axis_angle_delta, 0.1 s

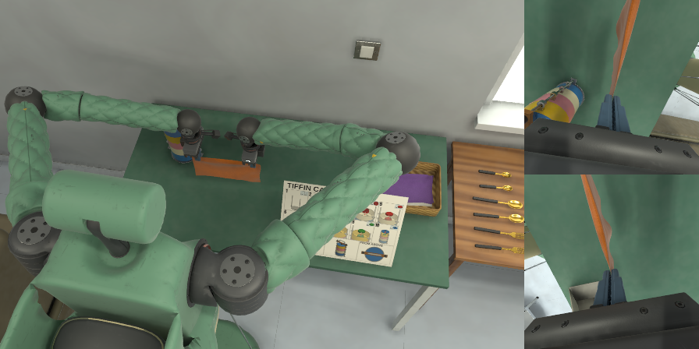R 646 -127 217, 0 1 -100, 100 1 0, 2. L 640 81 218, -1 0 -100, -100 -2 1, 2. Base. Camera -227 -406 1672, 49 14 -86, 20 -98 -5

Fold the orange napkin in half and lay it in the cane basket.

right position: 2.6 -3.3 0.0; rotation: -0.74 -0.67 0.07 0.1; gripper: 0.5
left position: 2.7 -3.3 0.1; rotation: -0.62 -0.60 -0.50 0.7; gripper: 0.5
